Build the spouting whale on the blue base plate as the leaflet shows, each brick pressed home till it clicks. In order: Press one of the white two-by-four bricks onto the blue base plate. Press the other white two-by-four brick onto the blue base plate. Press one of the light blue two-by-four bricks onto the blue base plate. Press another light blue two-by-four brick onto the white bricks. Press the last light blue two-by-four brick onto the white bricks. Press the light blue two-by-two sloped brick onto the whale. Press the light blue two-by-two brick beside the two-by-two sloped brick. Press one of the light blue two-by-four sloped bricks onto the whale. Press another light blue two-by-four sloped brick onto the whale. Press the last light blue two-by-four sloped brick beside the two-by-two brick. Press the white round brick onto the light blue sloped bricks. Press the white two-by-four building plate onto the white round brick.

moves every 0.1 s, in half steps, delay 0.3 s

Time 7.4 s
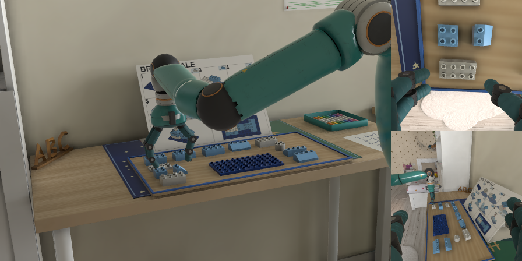C515 R628524614401511493492494600126t500425646i512574647m488574647e744557592 L480601553500600499595500531072t500546645i512456647m488456647e509551485

L501522502500502500500
L502540504
L502542504
L501532502t500496500i500504500m500504500
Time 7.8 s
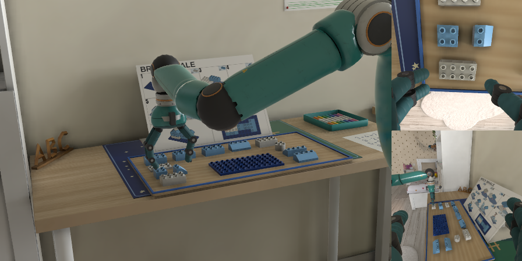C515 R628524614401511493492494599126t500425646i512574647m488574647e744557592 L480602553500600499595500531073t500546645i512456646m488456646e509551485

L500522500t500495500i500505500m500505500
L500516500t500495500i500505500m500505500
L500508500t500495500i500505500m500505500
Lt500495500i500505500m500505500
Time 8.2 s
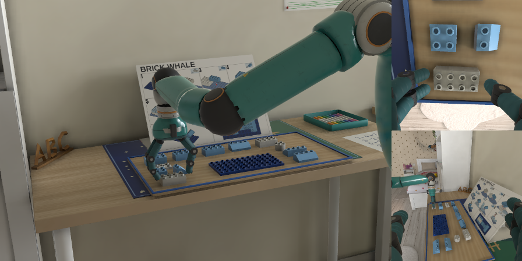C515 R628524614401511493492494599126t500425646i512574647m488574647e744557592 L480610553500600499595500530068t500543645i512459646m488459646e511555486

Lt500499500i500505500m500505500
L500498500t500495500
L504488503t500484497i500511498m500511498
L513476509t500473494i500517497m500517497e498500505
L537470526t500472493i500520496m500520496e501506515
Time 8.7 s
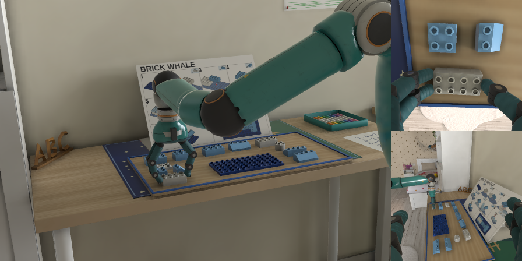C515 R628524614401511493492494599126t500425646i512574647m488574647e744557592 L480611553500600499595500530061t500540646i512462647m488462647e511555486

L563470542t500472492i500522495m500522495e496498524
L582474558e492488533
L591482562e487484542
L595490565e492490551
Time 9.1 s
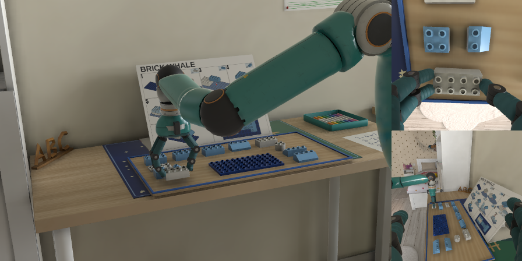C515 R628524614401511493492494600126t500425646i512574647m488574647e744557592 L484607556500600499595500530058t500538645i512463646m488463646e511555487

L591494562e497496557
L582500558501500497500e506508557
L570512548e510512551
L547518532e505504533
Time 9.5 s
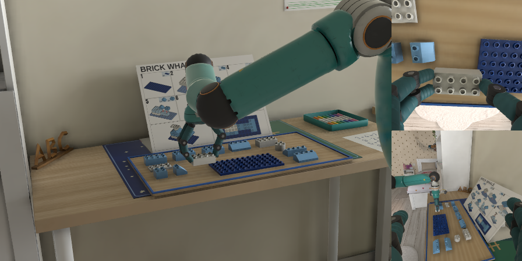C515 R628524614401511493492494600126t500425646i512574647m488574647e744557592 L503603569499600499595501530057t500538645i512463646m488463646e509553496

L521518516e500498513
L506514504e499498503
hold
L500500500
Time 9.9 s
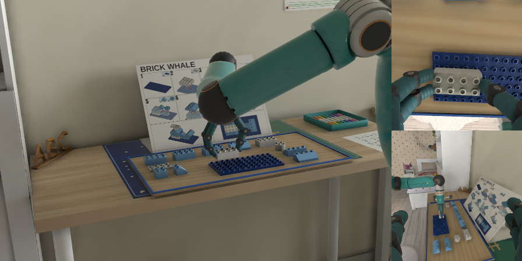C515 R628524614401511493492494599126t500425646i512574647m488574647e744557592 L518605580500600499595500530057t500538645i512463646m488463646e510554507

hold
hold
L499506498
L499510498501500502500
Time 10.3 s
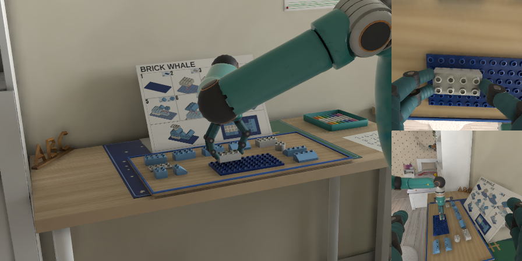C515 R628524614401511493492494599126t500425646i512574647m488574647e744557592 L519606580500600499595500530057t500538645i512463646m488463646e510554507

L499512498
L498510501
L498512501
L500514500
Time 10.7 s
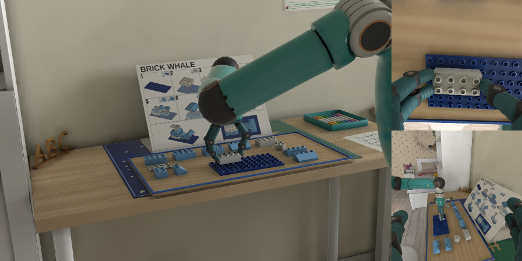C515 R628524614401511493492494599126t500425646i512574647m488574647e744557592 L519608580500600499595501530057t500538645i512463646m488463646e510554506

L501518497
L501524497
L503528496
L502530495
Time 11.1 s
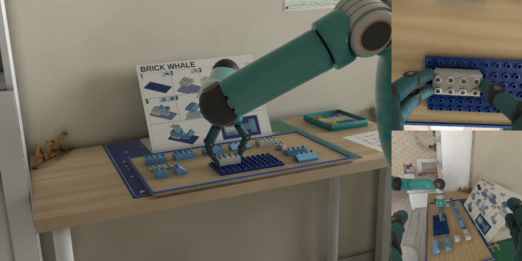C515 R628524614401511493492494599126t500425646i512574647m488574647e744557592 L518609580499600500595501530057t500538645i512463646m488463646e510555506

L502526495
hold
hold
L501512497t500486498i500511499m500511499
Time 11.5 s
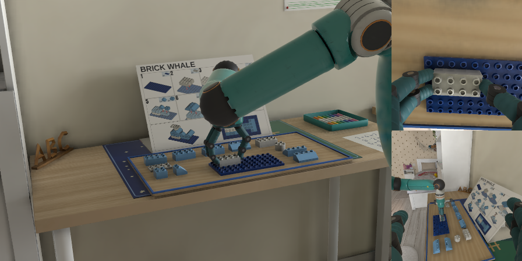C515 R629524614401511493492494599126t500425646i512574647m488574647e744557592 L518610580499600501595501530057t500537644i512463646m488463646e511555506

L500500500500500500500t500501500i500501500m500501500
L500500500t500501500i500499500m500499500
L500498500t500502500i500498500m500498500
L503486501t500503500i500497500m500497500
L505472506t500505500i500494500m500494500
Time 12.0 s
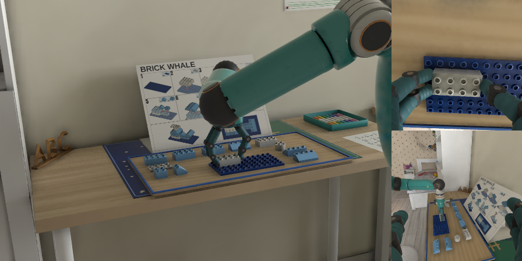C515 R628525614401511493492494600126t500425646i512574647m488574647e744557592 L518610580499600500595501530059t500538644i512462646m488462646e510555506

L520458526
L537454548t500503501
L552466568499498498500e510486580
L562482581i500500501m500500501
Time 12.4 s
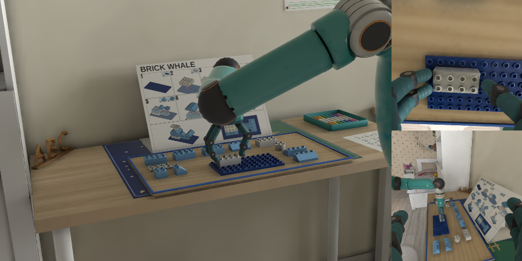C515 R628524614401511493492494599126t500425646i512574647m488574647e744557592 L519606581499600501595501530069t500543644i512458646m488458646e510553508

L567492590499498498500
L569500589499498498500e539492597
L569504589500498500500e542486593
L565506586500498500500e552492588
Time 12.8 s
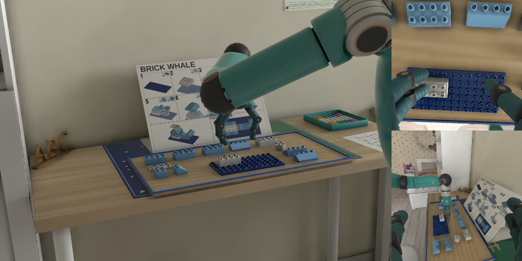C515 R628524614401511493492494599126t500425646i512574647m488574647e744557592 L529600594499600500595501531073t500545645i512455646m488455646e512552522

L561510579
L551510566502498499500
L533514544
L517512525
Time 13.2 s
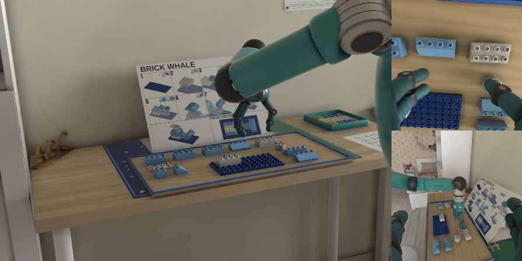C515 R628524614401511493492494600126t500425646i512574647m488574647e744557592 L544600613500600499595501532073t500546645i512456647m488456647e522550543

L507510510
L504504503500500500500
hold
hold
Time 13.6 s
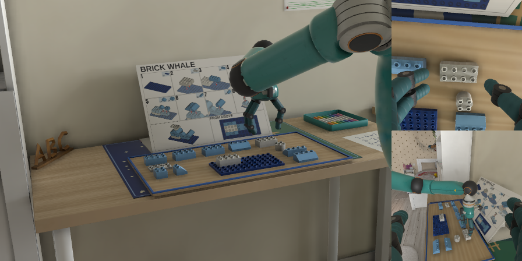C515 R628524614401511493492494599126t500425646i512574647m488574647e744557592 L552603624500600499594500533073t500546645i512456647m488456647e531549553

L501512497
L500526496
L501532497
L500530500t500496500i500504500m500504500
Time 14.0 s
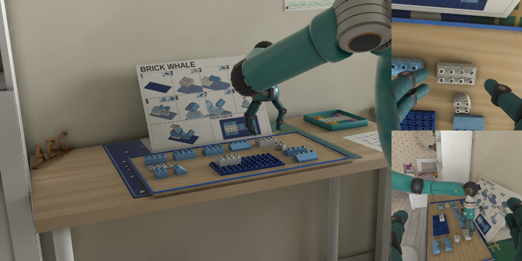C515 R628524614401511493492494599126t500425646i512574647m488574647e744557592 L552603625500600499594500533073t500546645i512456647m488456647e531550553

L500524500t500495500i500505500
L500518500t500495500m500505500
Lt500495500i500505500m500505500
Lt500495500i500505500m500505500
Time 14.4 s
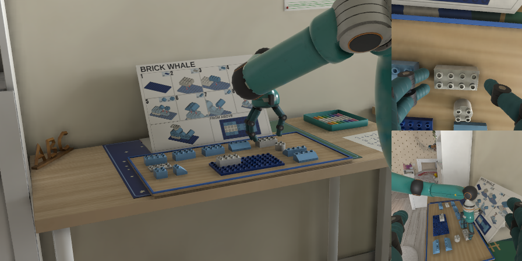C515 R628524614401511493492494599126t500425646i512574647m488574647e744557592 L552609624500600499594500533071t500545645i512456647m488456647e532552552

Lt500499500i500505500m500505500
L500498500t500495499i500504499m500504499
L499486498t500484497i500511498m500511498
L496470496t500473493i500517496m500518496
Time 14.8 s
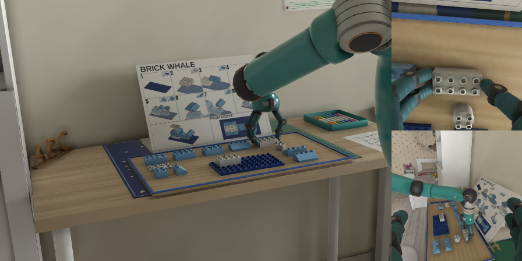C515 R628524614401511493492494599126t500425646i512574647m488574647e744557592 L552611624500600499594500533061t500540646i512462647m488462647e532553552

L485452478500502500500t500472493i500520496m500520496
L476440456t500472493i500521496m500522496e461490466
L462448432i500522496
L448462414e431482425
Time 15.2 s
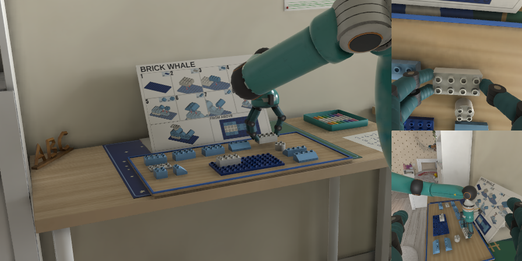C515 R628524614401511493492494599126t500425646i512574647m488574647e744557592 L551607623500600500594500533058t500538645i512463646m488463647e531551552

L443476403e427472411
L443484403497502499500
L443494403
L443500403500502500500
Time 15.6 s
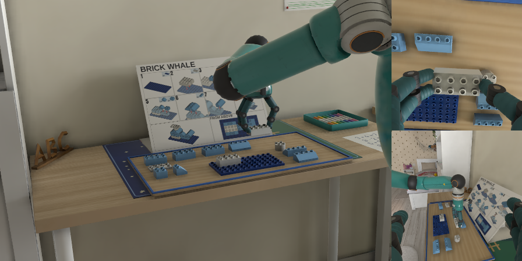C515 R628524614401511493492494599126t500425646i512574647m488574647e744557592 L542596608500600500595500532058t500538645i512463647m488463647e520549540

L441508404500502500500
L446518409
L456538424
L469550446
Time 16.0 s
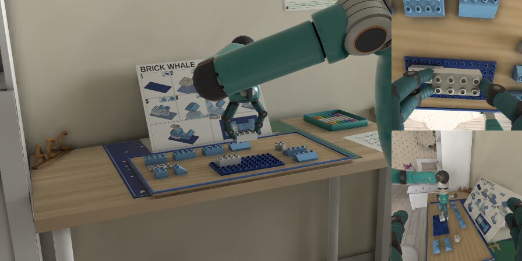C515 R628524614401511493492494599126t500425646i512574647m488574647e744557592 L530595586500600500595500531058t500538645i512463647m488463647e508544518

L482546473498502501500
L493534490
L499518498
hold
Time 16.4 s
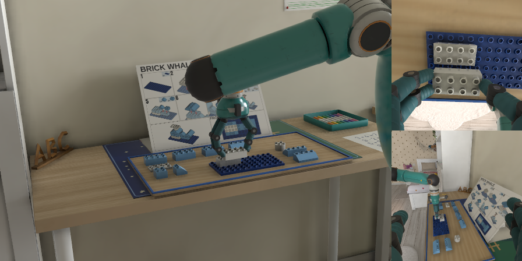C515 R628524614401511493492494599126t500425646i512574647m488574647e744557592 L522604572500600499595500531058t500538645i512463647m488463647e504540500

hold
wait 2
L498504505
L498508510500498500500
L499510507
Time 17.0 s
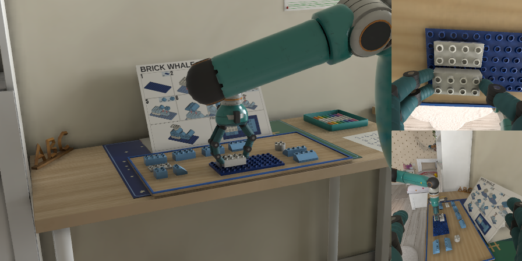C515 R628524614401511493492494599126t500425646i512574647m488574647e744557592 L521607571500600499595500530058t500538645i512463647m488463647e504541499

L498510501
L499512498
L500514500
L501518497
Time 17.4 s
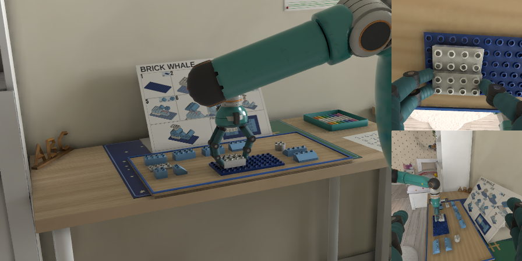C515 R628524614401511493492494599126t500425646i512574647m488574647e744557592 L521608572500600499595500531058t500538645i512463647m488463647e505542500

L501524497
L502528495
L502530495
L502524495
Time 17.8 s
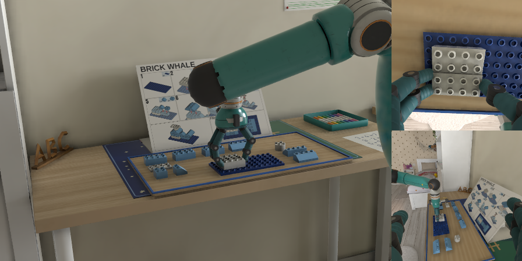C515 R629524614401511493492494599126t500425646i512574647m488574647e744557592 L521609572499600500595501531057t500537645i512463646m488463646e505543500

L502524495
hold
hold
L501510497t500486498i500511499m500511499
L500500500500500500500t500500499i500501500m500501500
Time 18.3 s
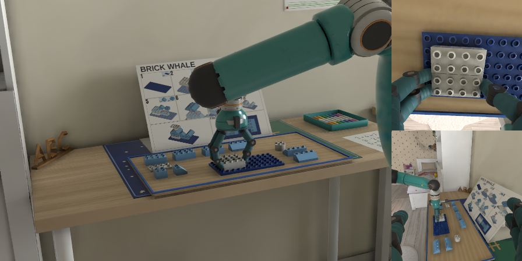C515 R629524614401511493492494600126t500425646i512574647m488574647e744557592 L521611572499600500595501531057t500537645i512463646m488463646e505544500

L500500500t500501500i500499500m500499500
L501498502t500502500i500498500m500498500
L500484504500496500500t500503500i500496500m500496500
L496472511500488500500t500505500i500494500m500494500
L492468524500468500500i500496500m500496500
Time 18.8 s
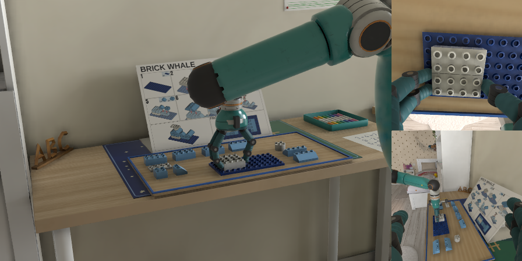C515 R628524614401511493492494599126t500425646i512574647m488574647e744557592 L521610572499600500595501531062t500540645i512461647m488461647e505543500

L486470540499448498500t500495501i500505500m500505500
L484476553499436498500t500487501i500512500m500512500
L483484555500430500500i500512500m500512500
L483492555500428500500t500498500i500502500m500502500e517522552
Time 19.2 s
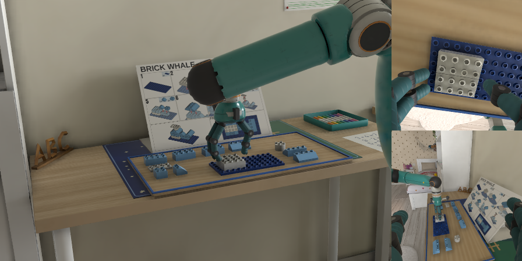C515 R628524614401511493492494599126t500425646i512574647m488574647e744557592 L520605576499600500589501546070t500544645i512457647m488457647e505542502

L481492556500426500500t500489497i500509498m500509498e519522553
L482494558500428500500t500497500i500502500m500502500
L482496558500428500500t500489498i500509499m500509499
L483500555500428500500t500502501i500501501m500501501
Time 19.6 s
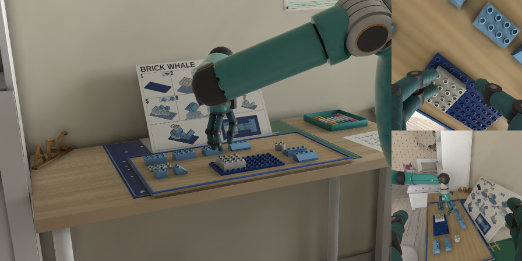C515 R628524614401511493492494600126t500425646i512574647m488574647e744557592 L516602588500600499553501585050t500533646i512467647m488467647e507545513

L481500556500428500500
L483504551500436500500
L487508542501446502500
L492514529501462502500
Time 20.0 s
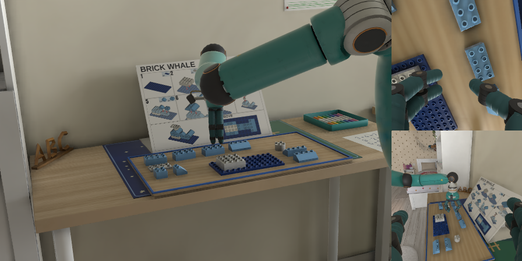C515 R628524614401511493492494599126t500425646i512574647m488574647e744557592 L511601602501600499495501600038t500528645i512472647m488472647e513548529

L495516516501478502500
L497512508500490500500
hold
L500500500
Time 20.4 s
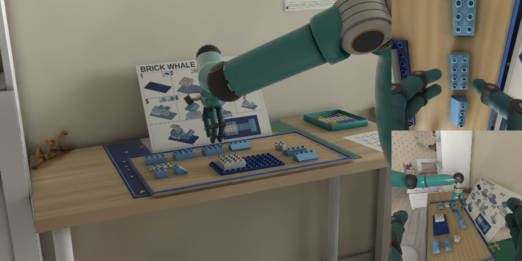C515 R628524614401511493492494599126t500425646i512574647m488574647e744557592 L509603609501600499467501594040t500529645i512472647m488472647e516548535

hold
L499502498
L498512501
L498522501501500502500
L501528502
